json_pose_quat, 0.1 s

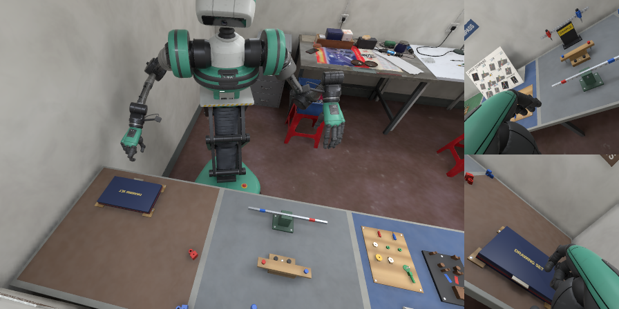R 292 -442 911, 17 -5 -98, 94 -29 18, 35, tips 15 12 111, 15 81 112, 6 44 75, -10 40 66, -21 39 59. L 396 358 1086, 1 0 -100, -100 0 -1, 96, tips 15 12 123, 21 -106 124, 4 -106 125, -13 -107 122, -28 -104 102. Base. Camera 979 -79 1659, -66 8 -74, 10 99 2
{"right": {"position": [0.292, -0.442, 0.911], "rotation": [0.074, 0.802, 0.590, 0.054], "gripper": 0.035, "thumb": [0.015, 0.012, 0.111], "index": [0.015, 0.081, 0.112], "middle": [0.006, 0.044, 0.075], "ring": [-0.010, 0.040, 0.066], "little": [-0.021, 0.039, 0.059]}, "left": {"position": [0.396, 0.358, 1.086], "rotation": [0.002, -0.708, 0.707, -0.003], "gripper": 0.096, "thumb": [0.015, 0.012, 0.123], "index": [0.021, -0.106, 0.124], "middle": [0.004, -0.106, 0.125], "ring": [-0.013, -0.107, 0.122], "little": [-0.028, -0.104, 0.102]}, "base": [0.000, 0.000, 0.000]}

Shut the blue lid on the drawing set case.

{"right": {"position": [0.287, -0.441, 0.919], "rotation": [0.073, 0.802, 0.590, 0.054], "middle": [0.006, 0.043, 0.075], "ring": [-0.010, 0.040, 0.065]}, "left": {"position": [0.397, 0.358, 1.086]}}
